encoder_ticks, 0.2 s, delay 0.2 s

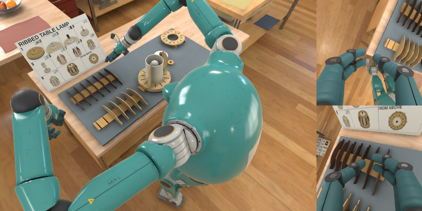R joints 110 60 -120 96 -117 13 -4, 622 -153 154, 58 39 -72, 16 -92 -36, 13, tips 0 -16 146, 12 14 147, -12 14 147. L joints 66 94 -37 113 -76 85 -44, 432 340 295, 22 -16 -96, 10 -98 19, 13, tips 0 15 146, 12 -15 147, -12 -15 147. Torso joints 474. Base. Camera -58 484 953, 28 -51 -81, -86 -51 2
3301,2726,678,3142,717,2200,1998,13,0,-16,146,12,14,147,-12,14,147,2800,3120,1627,3331,1184,3014,1550,13,0,15,146,12,-15,147,-12,-15,147,474,0,0,2048

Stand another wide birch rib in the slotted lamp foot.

3395,2503,685,3121,1015,2469,2091,13,0,-16,146,12,14,147,-12,13,147,2800,3122,1629,3332,1185,3013,1550,13,0,15,146,12,-15,147,-12,-15,146,474,0,0,2048
